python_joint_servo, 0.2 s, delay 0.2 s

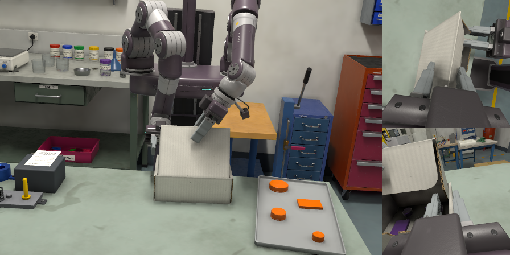R joints -27 43 64 91 27 -99 7, 459 -98 114, 99 0 -13, 0 -100 3, 26. L joints -8 50 -6 98 -133 -45 60, 506 9 187, -2 -53 -85, -100 3 0, 45. Torso joints 804. Base. Camera 1756 -102 657, -94 7 -34, 6 100 5
right.servo_j([-0.475, 0.757, 1.124, 1.580, 0.478, -1.729, 0.120])
right.gripper.move(0.026)
left.servo_j([-0.140, 0.875, -0.104, 1.702, -2.315, -0.793, 1.050])
left.gripper.move(0.045)
torso.move(0.804)
base.move(0.000, 0.000, 0.000)

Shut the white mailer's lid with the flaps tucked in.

right.servo_j([-0.159, 0.655, 1.218, 1.709, 0.077, -1.870, -0.215])
left.servo_j([-0.148, 0.812, -0.050, 1.823, -2.119, -0.653, 0.794])
left.gripper.move(0.043)
